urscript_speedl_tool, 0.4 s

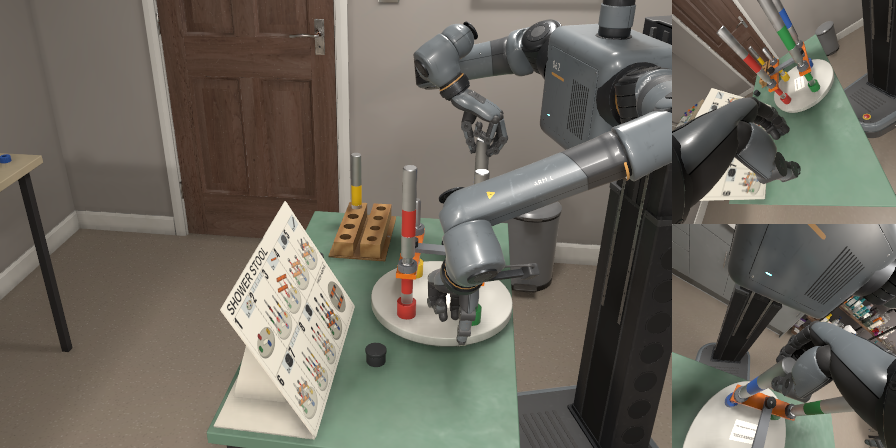R 303 553 1411, 2 100 1, 94 -2 -35, 20, tips 17 28 123, 25 65 125, 6 64 124, -14 43 56. L 182 684 951, 0 100 0, 16 0 -99, 49, tips 17 -14 124, 26 -79 125, 6 -80 124, -13 -41 67. Base. Camera 916, -1 46 89, 100 3 0

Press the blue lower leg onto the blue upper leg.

speedl(in_tool([0.000, 0.001, 0.007, 0.00, 0.00, 0.00]), a=5) # right
rq_move(241) # right
set_thumb([0.000, 0.000, 0.000]) # right
set_index([0.000, 0.000, 0.000]) # right
set_middle([0.000, 0.000, 0.000]) # right
set_ring([0.000, 0.000, 0.000]) # right
speedl(in_tool([0.000, 0.000, 0.000, 0.00, 0.00, 0.00]), a=5) # left
rq_move(126) # left
set_thumb([0.000, 0.000, 0.000]) # left
set_index([0.000, 0.000, 0.000]) # left
set_middle([0.000, 0.000, 0.000]) # left
set_ring([0.000, 0.000, 0.000]) # left
set_base([0.000, 0.000, 0.000])
